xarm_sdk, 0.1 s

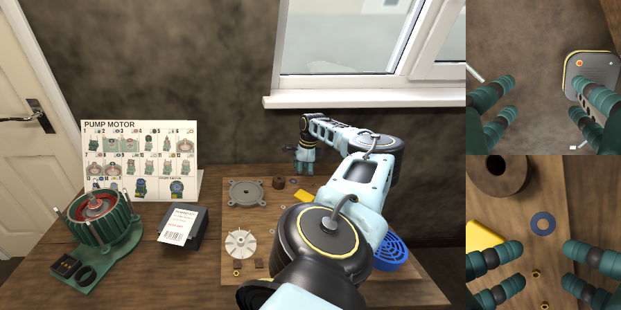R 154 -761 55, 0 0 -100, 34 -94 0, 32, tips 19 -24 109, 19 24 109, -19 25 109, -19 -25 109. L 303 399 242, 0 0 -100, 0 -100 0, 56, tips 19 36 131, 19 -36 131, -19 -37 131, -19 36 131. Base. Head -62 34. Camera 93 -79 578, 39 -73 -57, -88 -47 0
right.set_servo_cartesian([153.7, -761.0, 55.3, 179.9, 0.0, 20.0])
right.set_gripper_position(244)
right.move_thumb(18.6, -24.3, 108.8)
right.move_index(18.6, 24.0, 109.4)
right.move_middle(-18.6, 24.6, 109.3)
right.move_ring(-18.6, -24.8, 109.2)
left.set_servo_cartesian([302.6, 399.0, 241.7, 179.9, -0.2, 0.1])
left.set_gripper_position(428)
left.move_thumb(18.8, 36.0, 131.0)
left.move_index(18.6, -36.4, 130.9)
left.move_middle(-18.6, -36.5, 130.9)
left.move_ring(-18.6, 36.3, 131.0)
base.move(0.0, 0.0, 0.0)
head.move(-61.7, 34.5)

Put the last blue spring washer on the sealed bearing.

right.set_servo_cartesian([154.0, -759.8, 55.5, 179.9, 0.0, 20.0])
right.set_gripper_position(243)
right.move_index(18.6, 23.5, 109.5)
right.move_middle(-18.6, 24.7, 109.2)
right.move_ring(-18.6, -24.8, 109.1)
left.set_servo_cartesian([302.5, 399.0, 241.8, 179.8, -0.2, 0.1])
left.set_gripper_position(427)
left.move_thumb(18.8, 36.2, 131.0)
left.move_index(18.6, -36.6, 130.9)
left.move_middle(-18.6, -36.7, 130.9)
left.move_ring(-18.6, 36.1, 131.0)
base.move(-0.1, -0.1, 0.0)
